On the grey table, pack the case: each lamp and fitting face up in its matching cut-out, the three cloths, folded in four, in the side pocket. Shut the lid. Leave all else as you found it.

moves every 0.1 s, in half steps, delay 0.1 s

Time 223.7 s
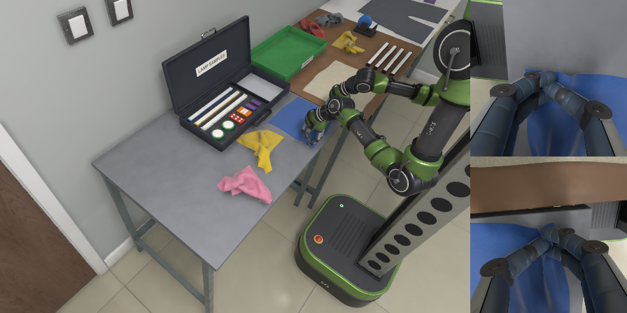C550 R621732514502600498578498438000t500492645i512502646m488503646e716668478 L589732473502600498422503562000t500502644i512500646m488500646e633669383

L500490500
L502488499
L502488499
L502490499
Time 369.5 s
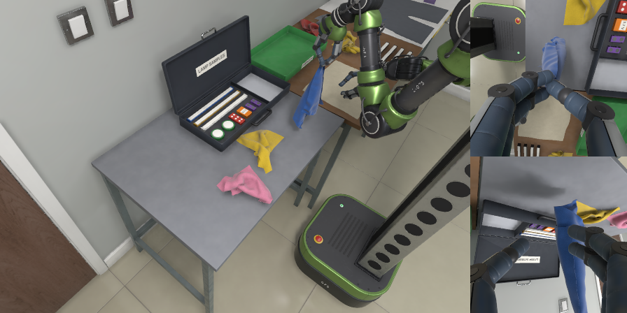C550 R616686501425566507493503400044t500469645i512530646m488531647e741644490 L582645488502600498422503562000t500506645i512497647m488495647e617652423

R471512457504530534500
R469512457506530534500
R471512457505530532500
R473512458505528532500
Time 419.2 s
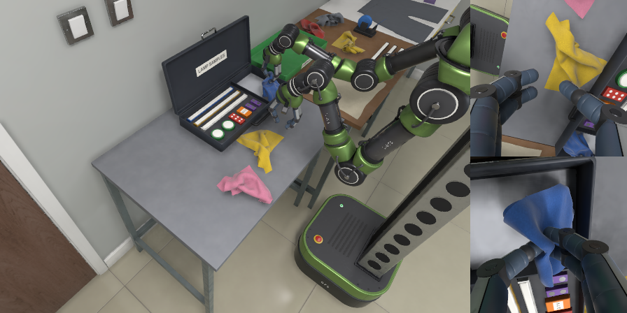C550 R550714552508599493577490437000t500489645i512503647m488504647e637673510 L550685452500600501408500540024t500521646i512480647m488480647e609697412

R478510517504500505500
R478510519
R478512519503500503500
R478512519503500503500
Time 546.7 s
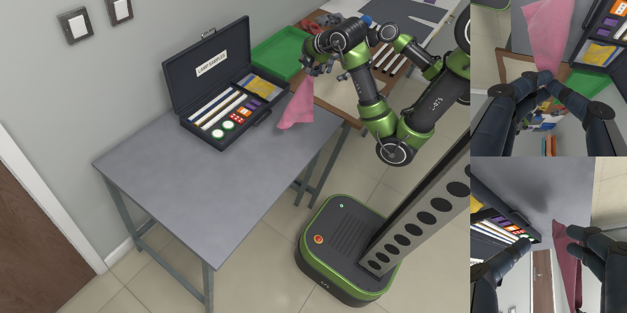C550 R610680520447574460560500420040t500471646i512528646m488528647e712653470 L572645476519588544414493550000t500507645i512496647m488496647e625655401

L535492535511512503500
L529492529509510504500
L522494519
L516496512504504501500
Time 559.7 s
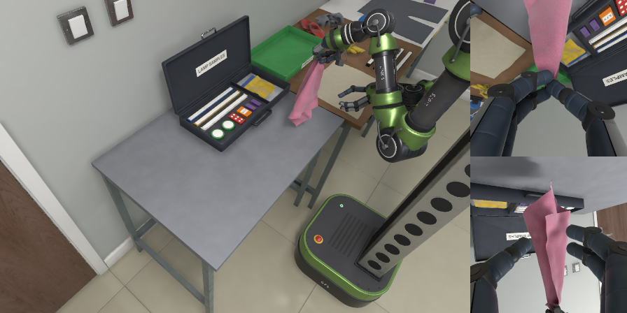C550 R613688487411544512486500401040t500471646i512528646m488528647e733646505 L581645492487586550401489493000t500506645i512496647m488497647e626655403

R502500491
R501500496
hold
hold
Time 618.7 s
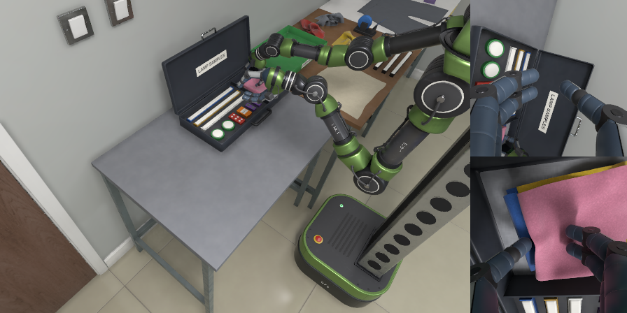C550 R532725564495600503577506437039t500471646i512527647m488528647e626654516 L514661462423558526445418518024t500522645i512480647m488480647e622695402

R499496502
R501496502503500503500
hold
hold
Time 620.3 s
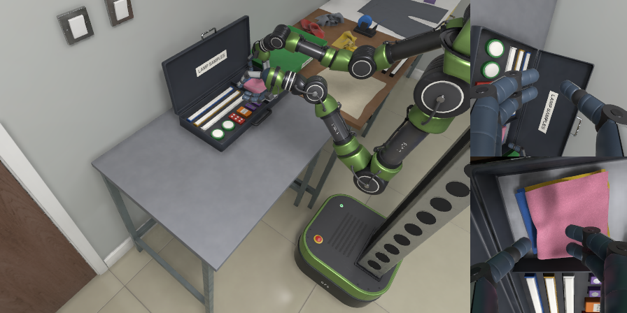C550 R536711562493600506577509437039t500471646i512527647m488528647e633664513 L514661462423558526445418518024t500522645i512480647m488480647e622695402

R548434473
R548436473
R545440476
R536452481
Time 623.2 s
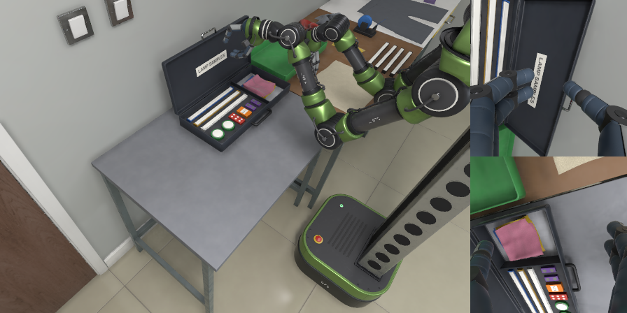C550 R584686548487598515561520424126t500425645i512574646m488574646e666688498 L500646510437571532437429533034t500526645i512475647m488475647e589676441

R558488485505512503500 L475490570496508493500
R554488486504512501500 L475498564496508493500
R550488487504512501500 L474502560496508493500
R550490487504514501500 L475504557496508493500
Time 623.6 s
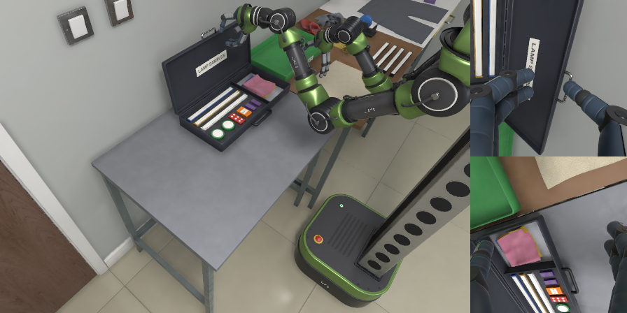C550 R594684545487597519555523420126t500425645i512574646m488574646e672691495 L496645523442575533436433538034t500526645i512475647m488475647e584668448

R550490487505514503500 L475504557496508493500
R550490487505512503500 L475502557496508493500
R550490487505512503500 L475502557496508493500
R551490489505512503500 L476502559498508492500
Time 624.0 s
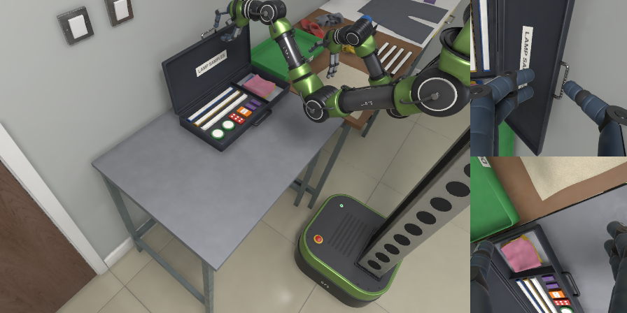C550 R602683544487596523548527417126t500425645i512574646m488574646e678693492 L491646533447578533435438543034t500526645i512475647m488475647e579660454

R551492489504512501500 L475502557498508492500
R549490488504512501500 L476502555496508493500
R545492489502512501500 L477502550496508495500
R535492492502510501500 L483500540497506497500
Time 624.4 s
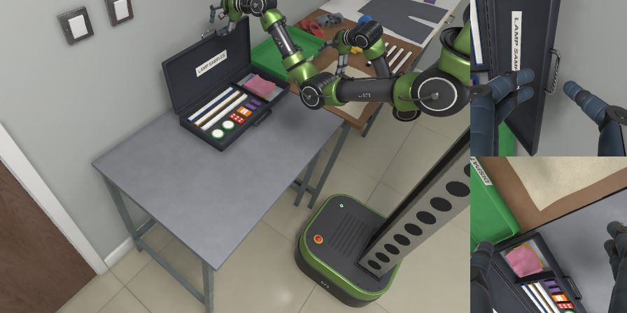C550 R611681542487596527542530414126t500425645i512574646m488574646e683694489 L487647544453582534434442548034t500526645i512475647m488475647e575651459

R525496493502506501500 L489500528499504496500
R515496496 L496498516
hold
R503498497500502500500
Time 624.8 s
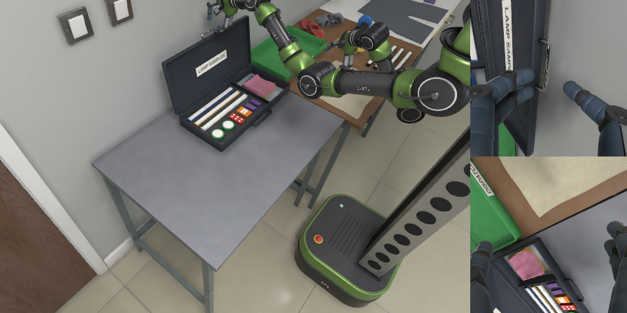C550 R615680541487595528538531413126t500425645i512574646m488574646e686694488 L485648549455583534434444550034t500526645i512475647m488475647e573646461

L501498498
hold
hold
hold
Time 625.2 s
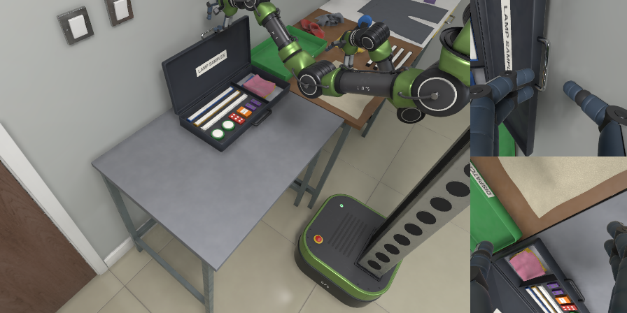C550 R615680541488595528538531413126t500425645i512574646m488574646e685694488 L485647549455583534434444550034t500526645i512475647m488475647e573646461

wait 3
L501500498t500496500i500505500m500506500
L498504499498500499500
L494510502497500497500t500496500i500505500m500506500
L490514503496500493500t500496500i500504500m500504500
L489520505493502492500t500498499i500502499m500503499
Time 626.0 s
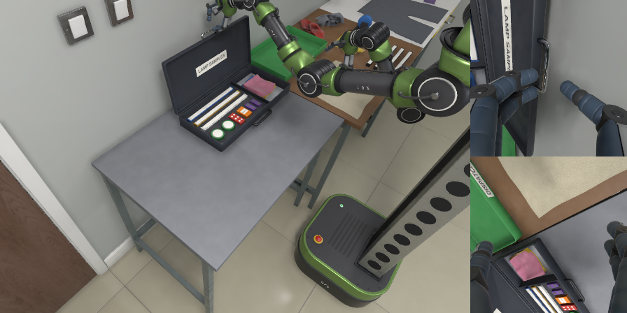C550 R615680541488595528538531413126t500425645i512574646m488574646e685694488 L484649549457584532433446551023t500521645i512480647m488481647e572644462

R501500498 L489520505493502492500t500495498i500505498m500505498
L489518505494500493500t500499500i500501500m500502500
L491518505496500495500t500496499i500503499m500504499
L493516504t500494498i500505499m500505498
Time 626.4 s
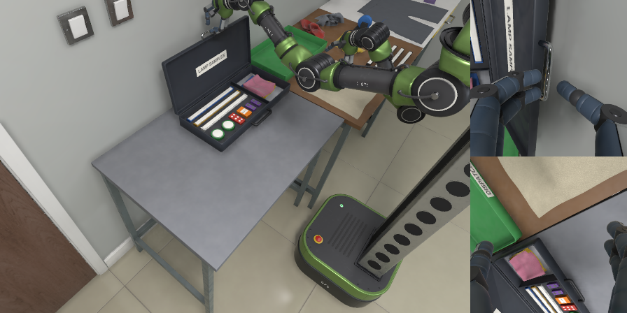C550 R615681541488595528538531413126t500425645i512574646m488574646e686694488 L481653550461587529431451553017t500518644i512483646m488485646e570640463

L493518504499500498500t500500501i500499501m500498500
L495516504499500498500m500496501
L495512504t500504502
L496510501
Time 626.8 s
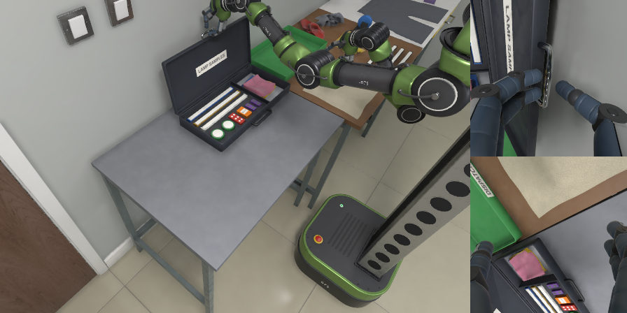C550 R615681541488595528538531413126t500425645i512574646m488574646e686694488 L480656552462588529430452553017t500518645i512483647m488484646e569638463

L498506501
hold
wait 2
Lt500496500i500505500m500504500
hold
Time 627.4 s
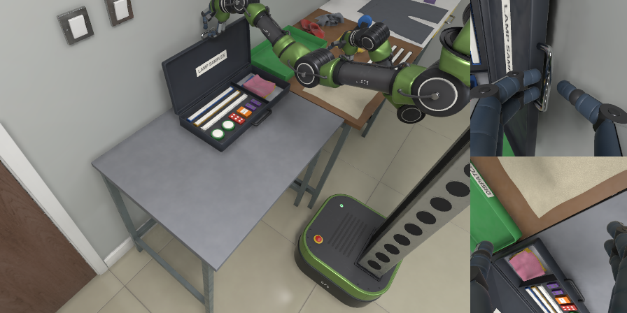C550 R615681541488595528538531413126t500425645i512574646m488574646e686694488 L479657552462588529430452553019t500519645i512483647m488483646e569637464

Lt500496500i500505500m500504500
Lt500496500i500505500m500504500
Lt500496500i500505500m500504500
L501498498t500496500i500501499m500499500
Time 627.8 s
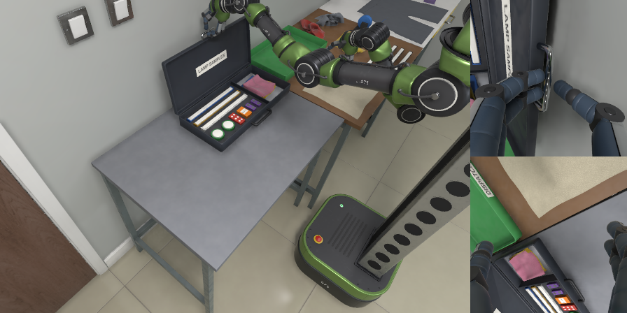C550 R615681541488595528538531413126t500425645i512574646m488574646e686694488 L480657552462588529430452553009t500513645i512488647m488487647e569637463

Lt500496500i500500499m500499500
Lt500496500
Lt500499499i500503499m500502499
Lt500496498i500507498m500506498
Lt500493496i500510496m500509497
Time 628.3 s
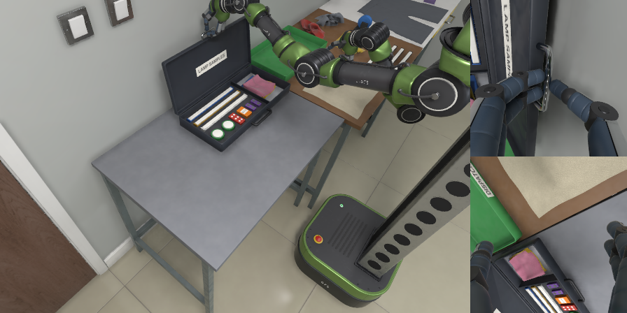C550 R615681541488595528538531413126t500425645i512574646m488574646e686694488 L479657552462588529430452553004t500509645i512489646m488488646e569637463

Lt500491496i500510496
hold
Li500509497
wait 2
L505496494
L508496493
L512496490
R501498498 L518494484501500502500
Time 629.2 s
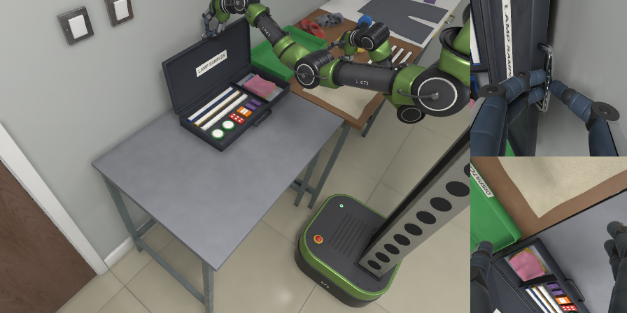C550 R615681541488595528538531413126t500425645i512574646m488574646e686694488 L480657551462588529430452553003t500509645i512489647m488488646e570639463

L524494481
L527494478503500503500
L532494474503500503500
L535494471503500503500
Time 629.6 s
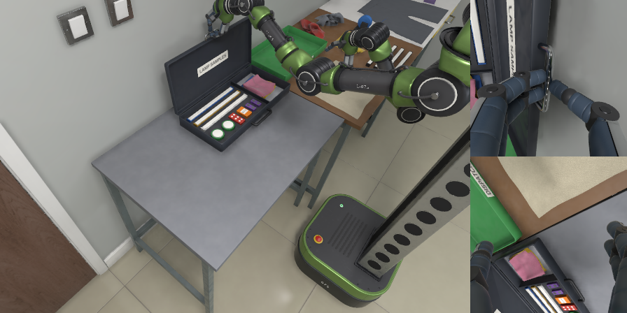C550 R615681541488595528538531413126t500425645i512574646m488574646e686694488 L484656548460587530431450553003t500509645i512489647m488488646e573646461

L537496470503500503500
L537498468503500503500
L539498468504500505500
L539500468
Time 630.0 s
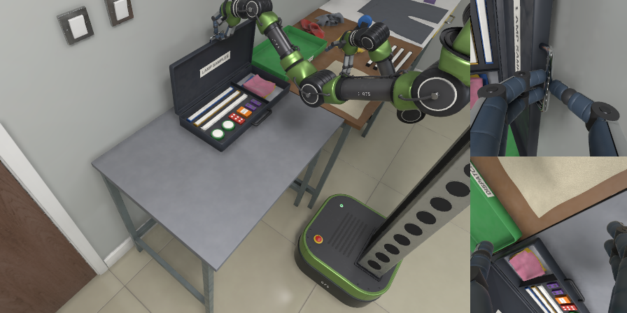C550 R615681541488595528538531413126t500425645i512574646m488574646e685694488 L490656543458585532432447552003t500509645i512489647m488488646e577655457

L539502470501500504500
L537504470503500503500
L537506470504500505500
L537506468
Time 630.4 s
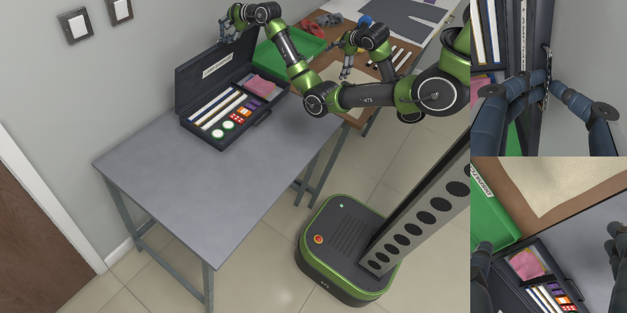C550 R615681541488595528538531413126t500425645i512574646m488574646e685694488 L497656538456583534434445550003t500509644i512489647m488488646e581663453

L537508468503500503500
L537510470503500503500
L537512470504500505500
L537512470
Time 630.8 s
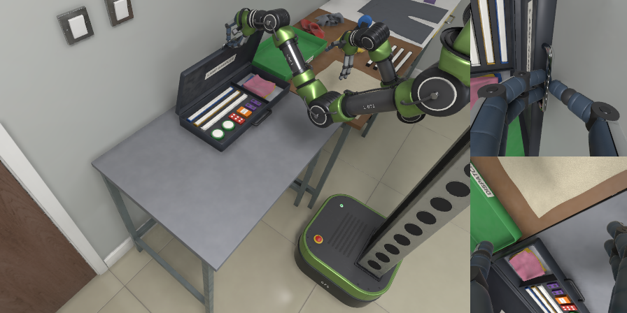C550 R615681541488595528538531413126t500425645i512574646m488574646e685694488 L503658533454581536435442549003t500509644i512489647m488488646e586669449

L535514471503500503500
L535516471503500503500
L535518471503500503500
L533518471501500504500
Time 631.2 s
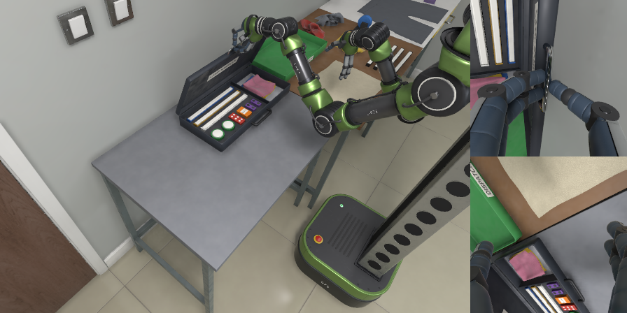C550 R615681541488595528538531413126t500425645i512574646m488574646e685694488 L509660528452579537437439548003t500508644i512489647m488488647e591676443

L533520471501500504500t500494498i500510496m500508497
L532520474501500504500
L532522474503500503500
L529520477
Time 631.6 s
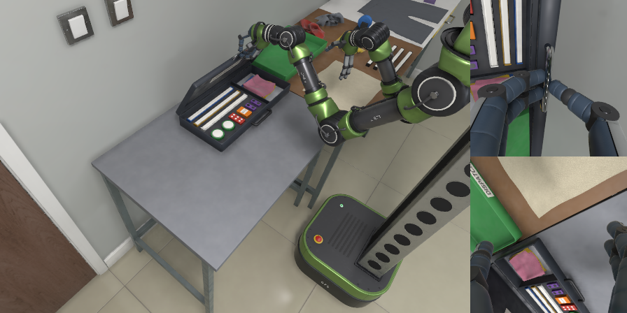C550 R615681541488595528538531413126t500425645i512574646m488574646e685694488 L515664524450578538438437547003t500508644i512489647m488488647e597681438

L522516481
L515512487501500502500
L508506491
hold
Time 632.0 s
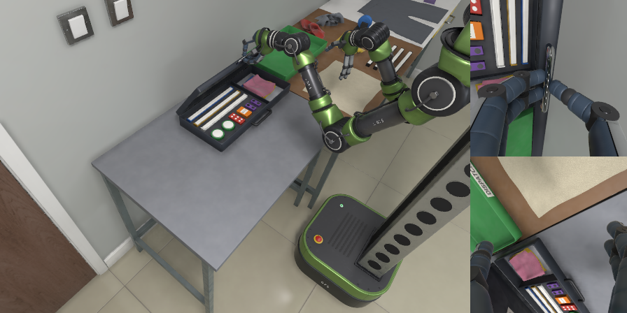C550 R615681541488595528538531413126t500425645i512574646m488574646e685694488 L518666521449577539439436547003t500509644i512489647m488488647e600683435

hold
hold
L505502494
L508506491501500502500
L517512487
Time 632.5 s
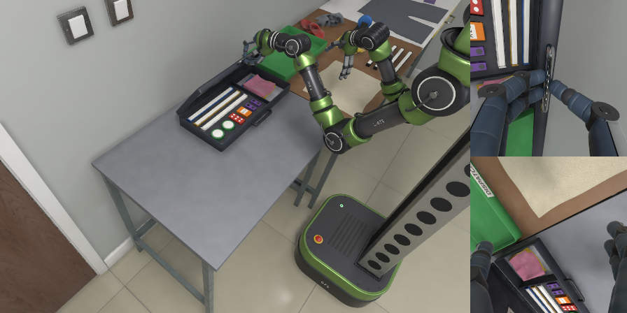C550 R615681541488595528538531413126t500425645i512574646m488574646e685694488 L518667521449577539439436547003t500509644i512489647m488488647e601684434

L522518481503500503500
L527524478
L528528475503500503500
L530530475503500503500
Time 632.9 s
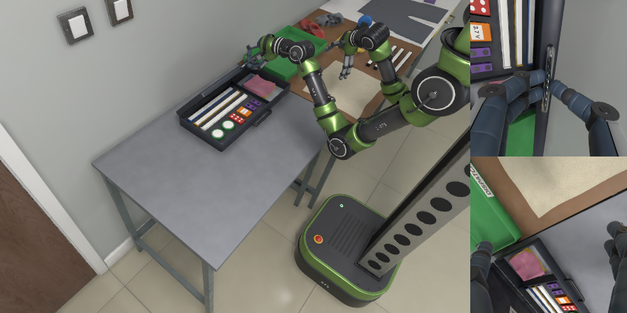C550 R615681541488595528538531413126t500425645i512574646m488574646e685694488 L522670518448575540440434546003t500509644i512489647m488488647e605687429

L530532475503500503500
L529532477503500503500
L527532478503500503500i500511495
L527532478503500503500
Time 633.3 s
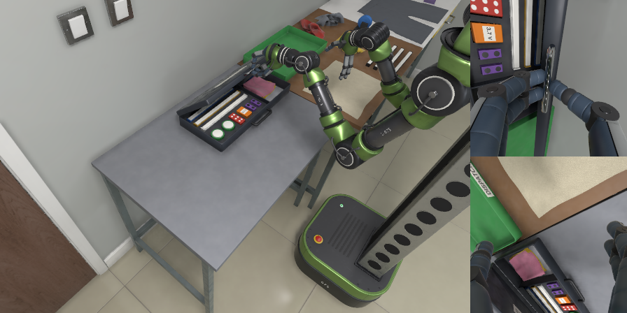C550 R615681541488595528538531413126t500425645i512574646m488574646e685694488 L527676514446573541442432544003t500509644i512489647m488488647e611691422

L525534478501500504500
L525536478501500504500
L524536481504500505500
L524536481
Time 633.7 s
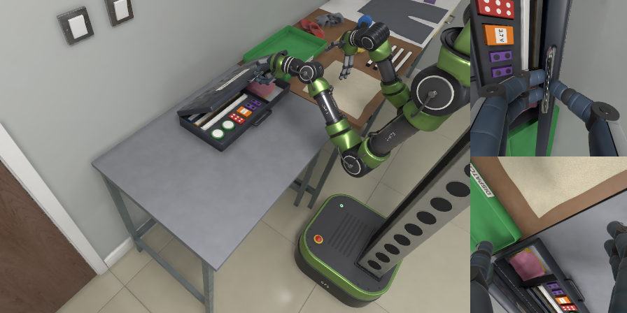C550 R615681541488595528538531413126t500425645i512574646m488574646e685694488 L531682511444571542443430544003t500509644i512489647m488489646e616693415

L524538481503500503500
L522538481503500503500
L522540481
L520540484503500503500
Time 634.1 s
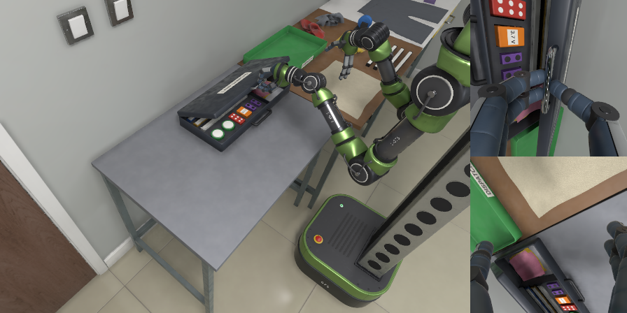C550 R615681541488595528538531413126t500425645i512574646m488574646e685694488 L535689508443569544445428542003t500509644i512489647m488489646e621694408

L520540484501500504500
L518540484502500506500
L517540487504500505500
L517542487
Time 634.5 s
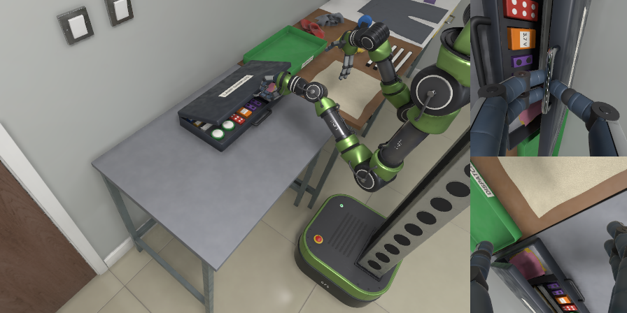C550 R615681541488595528538531413126t500425645i512574646m488574646e685694488 L538697506441567545447426541003t500509644i512489647m488489646e625695403

L515542487503500503500
L515544487503500503500
L513542488
L512540490501500504500
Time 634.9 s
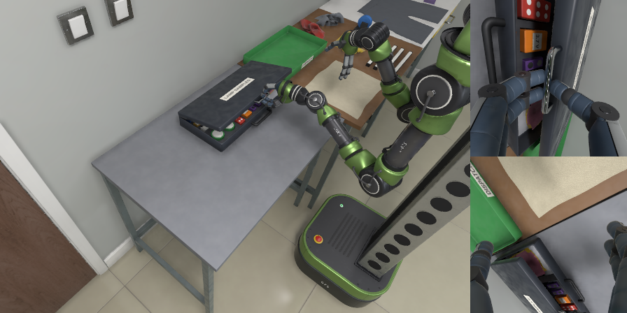C550 R615681541488595528538531413126t500425645i512574646m488574646e685694488 L540705504440565546448424540003t500509644i512490647m488489646e627695398

L510536491501500504500
L508534491503500503500
L508530493
L507526494502500501500
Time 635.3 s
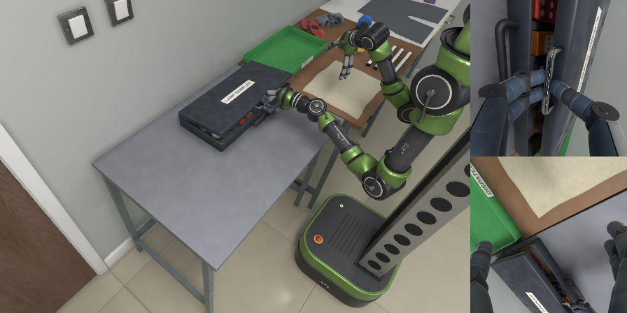C550 R615681541488595528538531413126t500425645i512574646m488574646e685694488 L541711503439564547449423539002t500509644i512490647m488489646e629695396

L507522494501500502500
L505520494501500502500
L505518494501500502500
L505516494
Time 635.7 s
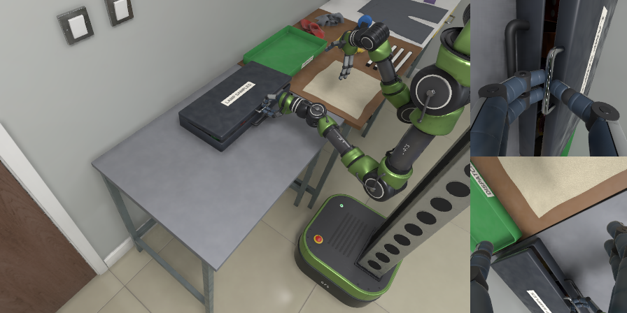C550 R615681541488595528538531413126t500425645i512574646m488574646e685694488 L541715503438563547450422538002t500509645i512490647m488490646e629695395

L505514494501500502500
L505512496
L503510497
L503510497501500502500
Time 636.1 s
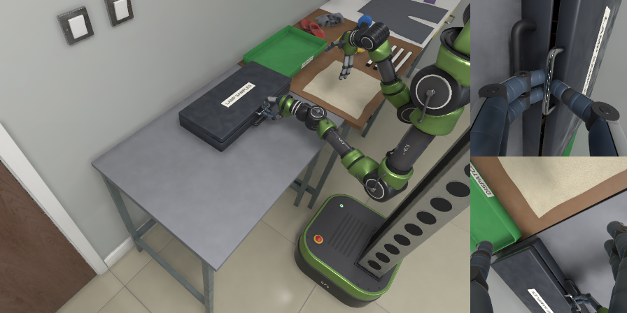C550 R615681541488595528538531413126t500425645i512574646m488574646e685694488 L542718502438562548451422538002t500509645i512490647m488490646e629695395

L503510495
L505508494
L503506495
hold
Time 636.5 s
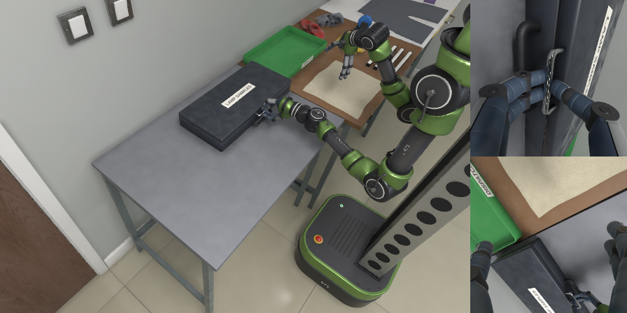C550 R615681541488595528538531413126t500425645i512574646m488574646e685694488 L542719502437561548452421538002t500509645i512490646m488490646e630695395

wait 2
Lt500495498i500506497m500504498
Lt500498499i500502499m500501499
Lt500501500i500499500m500499500
Lt500502500i500498500m500498500
L503498497t500503500i500497500m500496500
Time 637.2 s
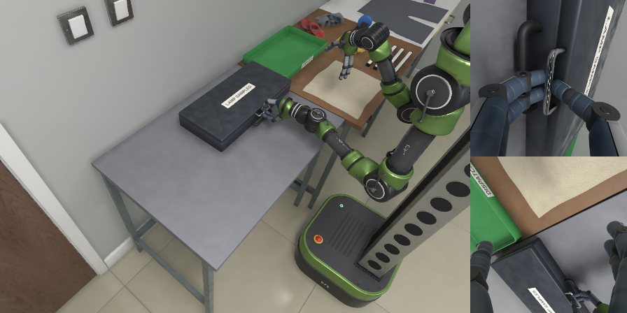C550 R615681541488595528538531413126t500425645i512574646m488574646e685694488 L542720502437562548452421538005t500511645i512490647m488489646e630695395

Lt500504500i500496500m500495500
Lt500505500i500495500
hold
hold
